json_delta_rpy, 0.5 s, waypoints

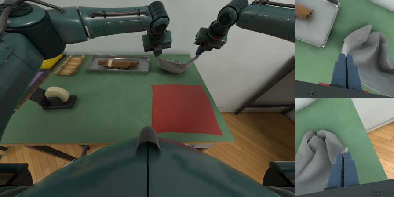R 634 -260 966, 51 3 -86, -17 -98 -13, 2. L 614 -44 968, 57 -8 -82, 6 -99 14, 1. Base. Head 0 50. Camera 106 0 1227, 64 0 -77, 0 -100 0

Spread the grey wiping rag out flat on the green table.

{"right": {"position": {"x": -0.7, "y": 0.3, "z": 32.3}, "rotation": {"roll": 0.3, "pitch": -4.0, "yaw": -0.4}, "grip": 0.00}, "left": {"position": {"x": -0.4, "y": 5.6, "z": 32.2}, "rotation": {"roll": -0.3, "pitch": -2.8, "yaw": 1.5}}, "base": {"forward": 0.0, "left": -0.2, "turn_left": 0.0}, "head": {"pan": 0.1, "tilt": 0.0}}
